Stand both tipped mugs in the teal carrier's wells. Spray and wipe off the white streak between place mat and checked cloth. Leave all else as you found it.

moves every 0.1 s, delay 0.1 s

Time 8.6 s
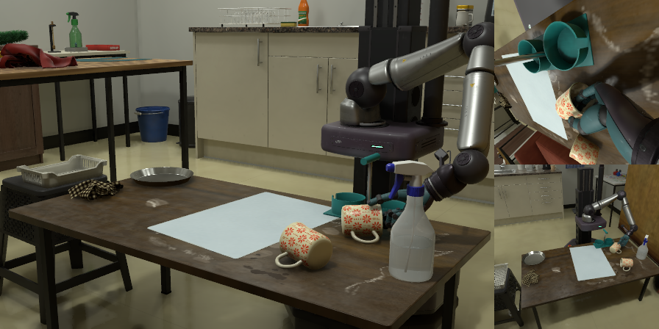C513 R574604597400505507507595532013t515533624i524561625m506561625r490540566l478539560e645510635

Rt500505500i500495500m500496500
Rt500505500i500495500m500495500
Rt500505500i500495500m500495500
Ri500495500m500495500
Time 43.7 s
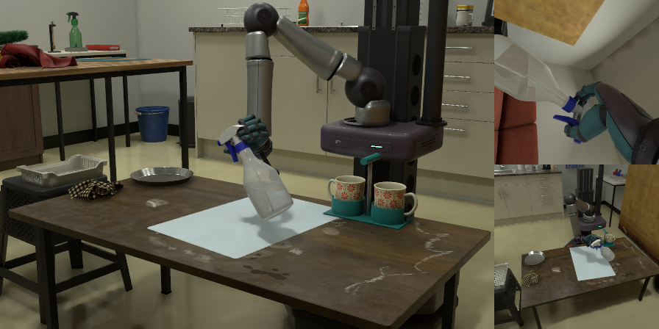C513 R496567610438503422562440449048t516514624i523580625m507574626r490543556l478542551e510496689

R542494468505489507500m498491498
R541493468505488507500t506518498
R541493468505488508500e514485474
R541493467505489508500e515485473
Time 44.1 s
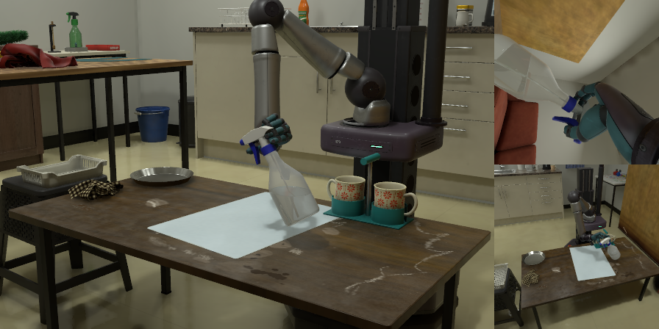C513 R510565598448503414573450454050t516513625i524581625m507575626r490543556l478542551e514491682

R541494467504489508500
R541493467503489508500
R541494467503489509500
R541494467503489509500
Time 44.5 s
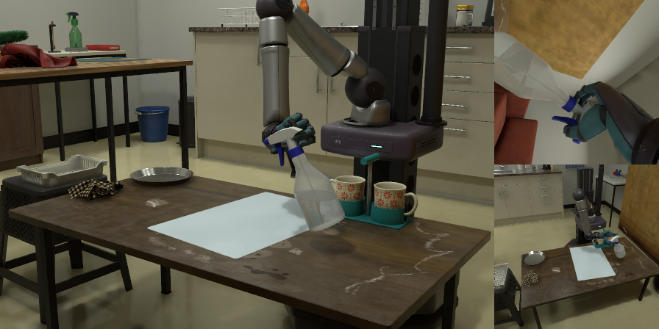C513 R525564586460503409584461462050t517513625i524581625m507575626r490543556l478542551e519487673

R541495467503489509500t503518498m498491498
R541495467502489509500
R541496467502489509500
R540497466502489509500e517494475
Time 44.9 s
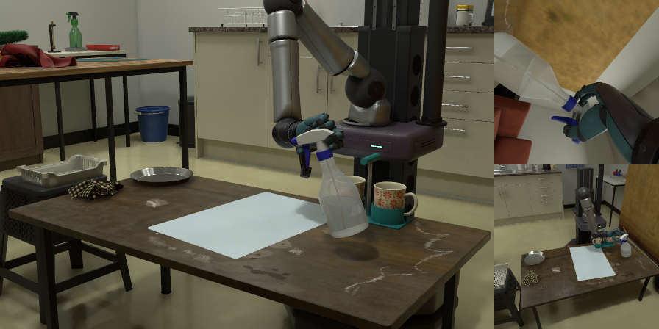C513 R539562574472502404592473472051t518513625i524582626m507575626r490543556l478542551e523484665

R540499466501489509500e516496473
R541500466500488510500e515498473
R541502467500488510500t501518498e512501475
R541503468500488510500
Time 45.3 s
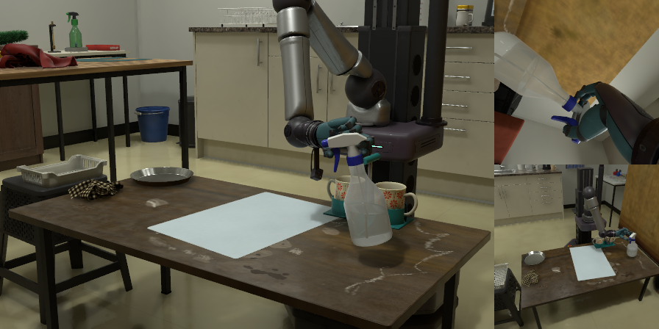C513 R554562562485502401598486485051t518513625i524582626m507575626r490543556l478542551e529483656

R540505468499489510500
R540507468499489510500
R539509469499489509500
R537510472498490509500t500518497
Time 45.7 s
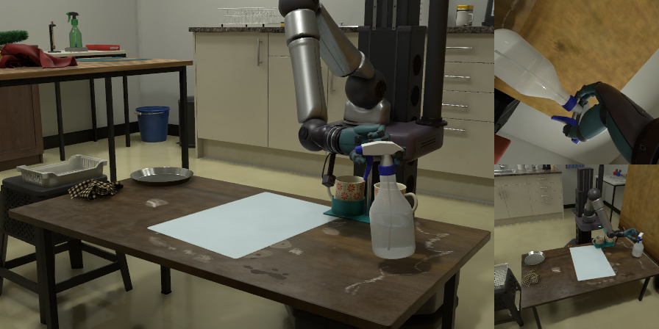C513 R568565550498500400600498498051t518513625i524582626m507575626r490543556l478542551e533485647

R529509478498492507500
R520506485499494505500
R511502492t498517498
hold
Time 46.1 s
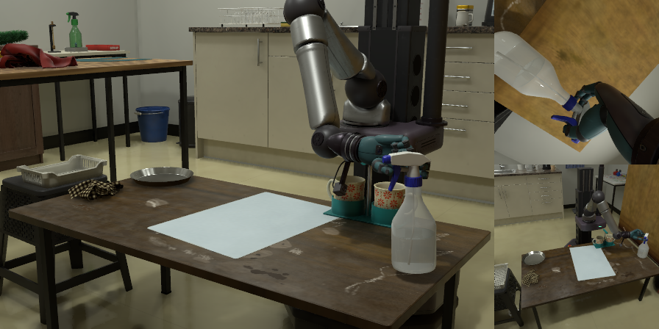C513 R578568542507499400600507507051t519513625i524583626m506575626r490543556l478542551e535489639

hold
R500498501500500500500
hold
hold
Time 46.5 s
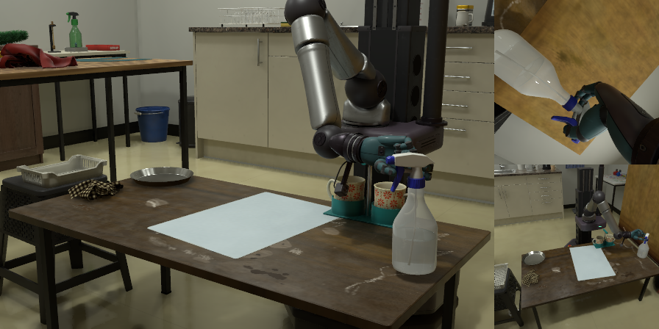C513 R579568542508499400599507508051t518513625i524583626m506575626r490543556l478542551e536490638

R500498501500500500500t498518497
R499499501
R499502501501500502500
R499506502502500503500
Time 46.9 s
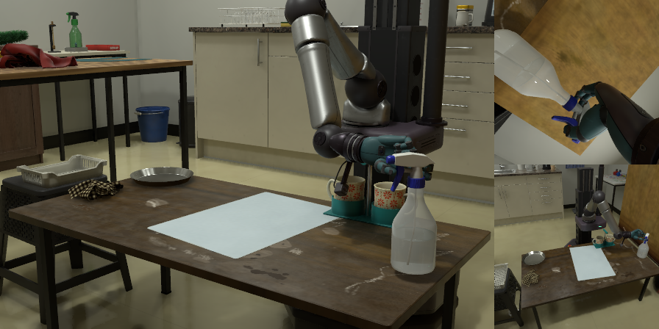C513 R579568542508499400599508508051t517513625i524583626m506575626r490543556l478542551e536489638

R500509502
R500509502502500502500t497517498i501494500
R500506501
R500502501
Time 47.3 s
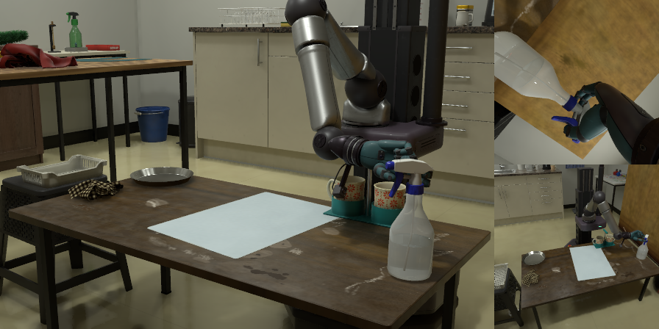C513 R578572542508502400599511508051t517513625i524583626m506576626r490543556l478542551e536490638

hold
hold
Rt499509499i500497500m500495499
Rt501500500i500501500m501500500
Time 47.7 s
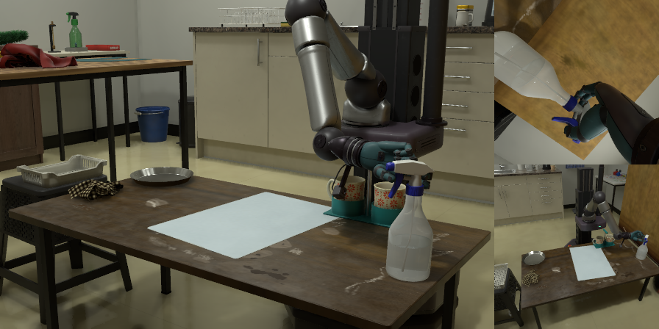C513 R578572542508503400599511508052t516512625i524583626m506576626r490543556l478542551e536490637

Rt500498500i500502500m500502500
Rt500497500i500504500m500504500
Rt499491500i500511500m499516499r500499502l500499501
Rt499484499i500513499m499522498r500497503l501497503
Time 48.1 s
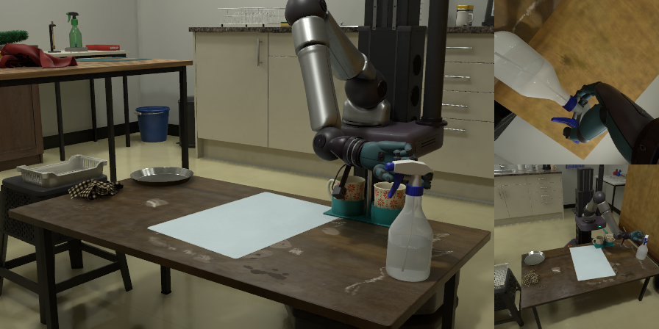C513 R578572542508503400599511508059t516509625i524586626m507579626r490543556l478542551e536490637

Rt499485499i500507500m500516499r500498506l501498505
Rt499494500m500506500r500499504
Rt500501500m500499500
Rt500504501m500498500r500500502l500501503
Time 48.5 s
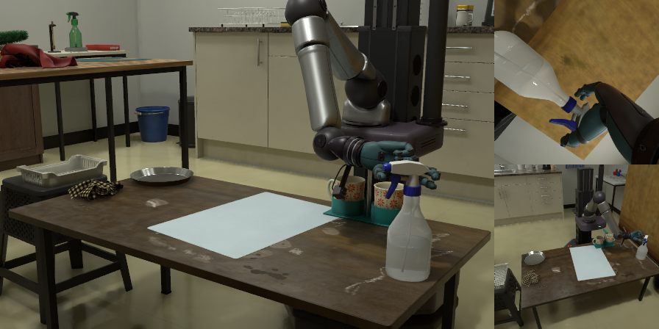C513 R578572542508503400599511508087t515494624i524596626m506597625r490541561l479539556e536490637

Rt500503500l500500504
Rr500500502
R499498501r500500502
Rr500500502
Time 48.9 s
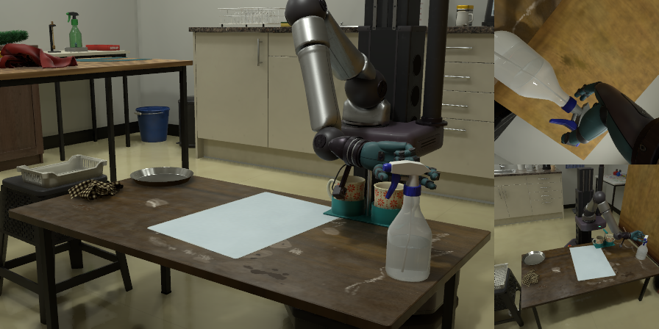C513 R578572542508503400599511508082t515498624i524595626m506595625r490541563l479539559e536490637

Rr500500502
R499499501
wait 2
R499499508
R499499516
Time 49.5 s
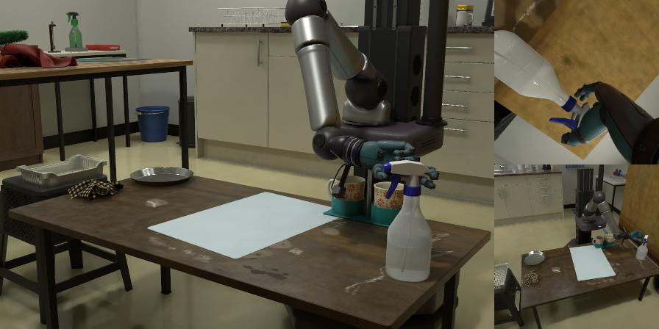C513 R578572542508503400599511508082t515498624i524595626m506595625r490541566l479539560e536490638

R498499529499500499500
R497500540e496490515
R493500547498498501500e495489518
R487501549497494503500e494489519
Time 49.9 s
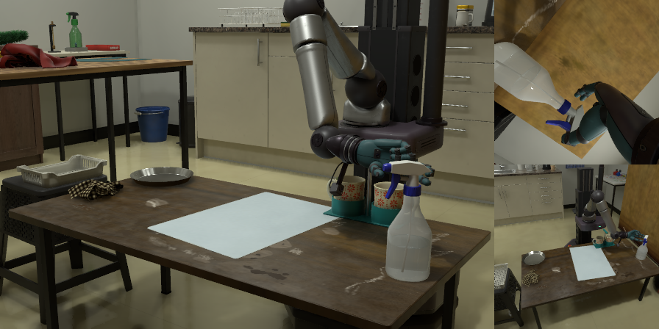C513 R578572550508502400599510508082t515498624i524595626m506595625r490541566l479539560e535488641

R479502544496489506500
R472503539495484509500
R467505536495481511500
R465505535495480512500
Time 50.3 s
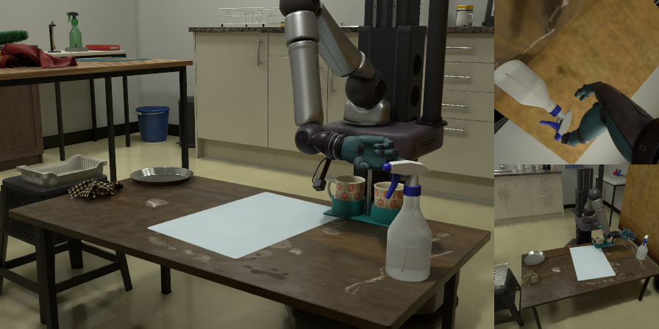C513 R572573566518499402597516518082t515498624i524595626m506595625r490541566l479539560e533485647

R464505534495480512500
R464505533495479513500
R464505533494479513500
R464505532494479513500t500502500i499498499m500498500
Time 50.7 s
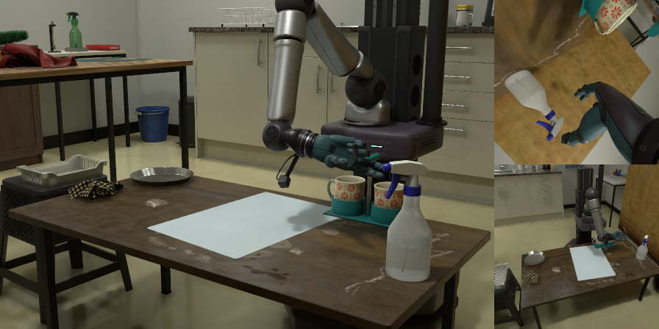C513 R561574578541497409587531538082t515498624i524595626m506595625r490541566l479539560e530485651

R463505532494480512500t500506501i499499500m500497500
R463505531495480512500t500502500i500499500m500498500
R463505531495480512500
R463504530495479512500
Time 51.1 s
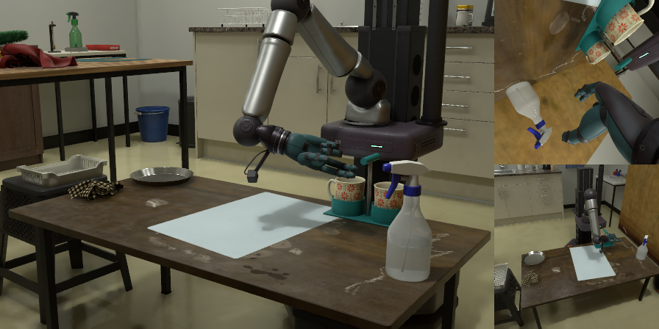C513 R550576590562499422570546555077t515502625i523594626m506593625r490541566l479539560e527486653

R462504530494479512500
R462503529494479513500
R463504529494480513500
R463503528494480512500
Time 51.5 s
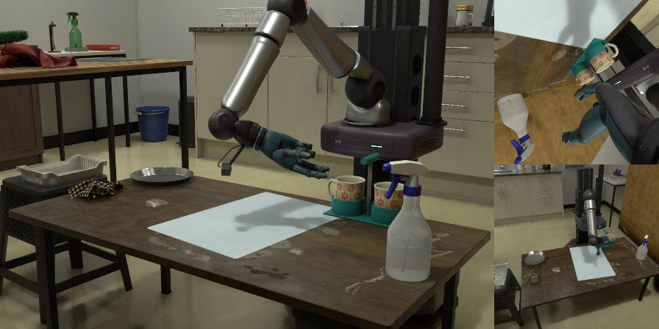C513 R538578601579504439548558566078t515501624i524594626m506593625r490541566l479539560e525488653

R462503528494480512500
R462503528495480512500
R462503528495480512500
R462503528495480512500
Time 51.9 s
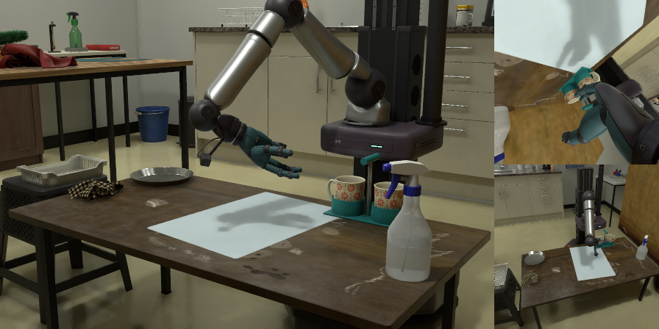C513 R525579611590513459522568570078t515501624i524594626m506593625r490541566l479539560e524490654

R462503527494480512500
R462503527494480512500
R462503526494480512500
R462502526494480513500
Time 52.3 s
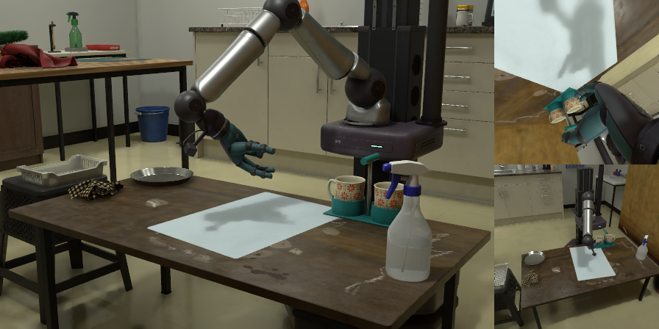C513 R512581622595524480495574567078t515501624i524594626m506593625r490541566l479539560e522491654

R462502526495480513500
R462502527495479513500
R461503526495479512500
R461502526494480512500
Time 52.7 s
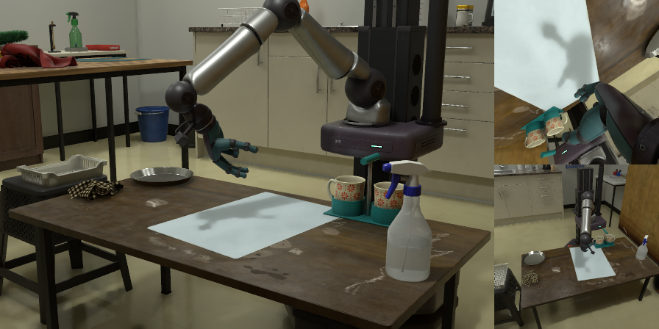C513 R498583632593538501469575558078t515501624i524594626m506593625r490541566l479539560e522490655

R461502526494480512500
R461502526494480512500
R460503525495480512500
R460503525495480513500
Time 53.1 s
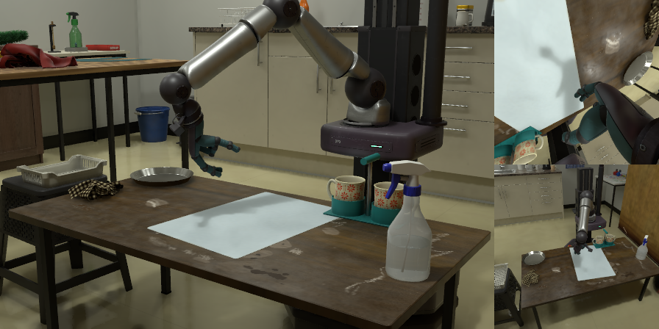C513 R484584641584551519446573542078t515501624i524594626m506593625r490541566l479539560e522489658

R460502525494480513500
R460502525494480513500e499493516
R460503525494480512500
R459503525495480512500
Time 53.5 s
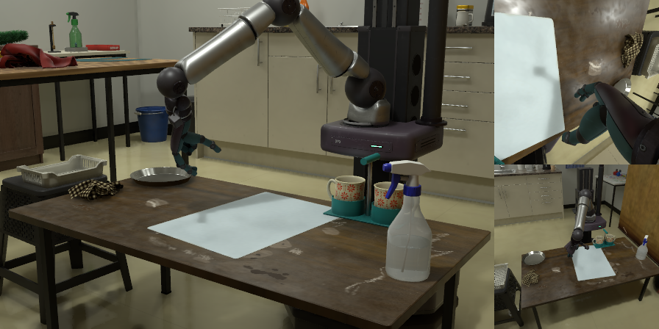C513 R470586651569564534428566522078t515501624i524594626m506593625r490541566l479539560e522487661

R459503525495480512500
R458502525494480513500
R458503524494480513500
R458503525494480513500
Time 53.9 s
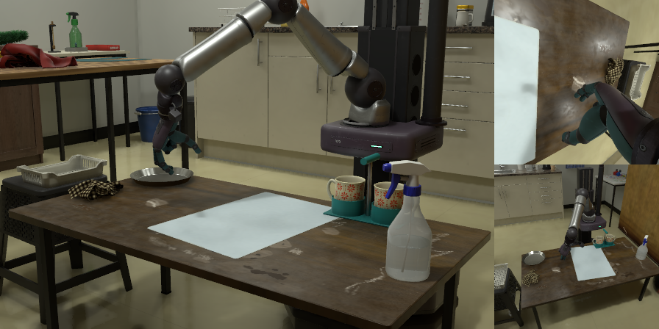C513 R454588659550575544417556500078t515501624i524594626m506593625r490541566l479539560e521486667

R458504524494480512500
R458503525494480512500
R457503525494480513500
R457503525494480513500
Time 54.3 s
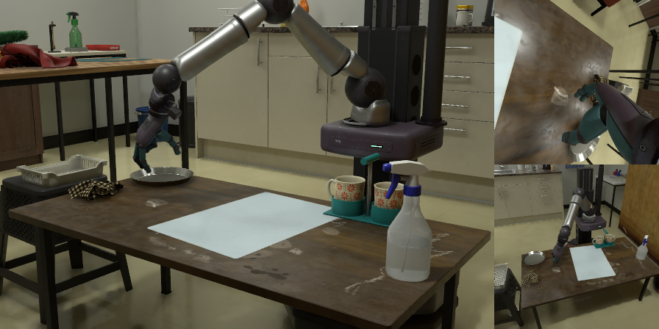C513 R439589668528584548413543476078t515501624i524594626m506593625r490541566l479539560e519486675

R456504524494480513500
R455504524494480512500
R455504524494480512500
R455504524494480513500e484527553
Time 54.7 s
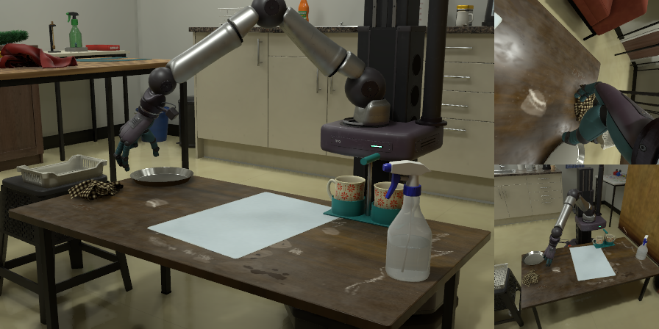C513 R422591676504589545417528452078t515501624i524594626m506593625r490541566l479539560e515489686

R455504524494480513500
R454504524494480513500
R456503524494481512500
R460502522495483511500
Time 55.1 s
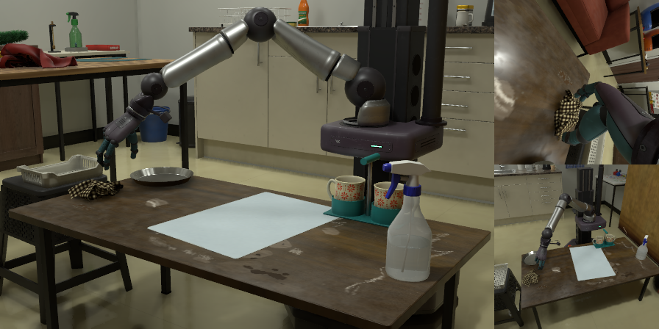C513 R406593684481591538428513432078t515501624i524594626m506593625r490541566l479539560e509500705

R469502518496487509500
R479501513497491507500
R489501507
hold
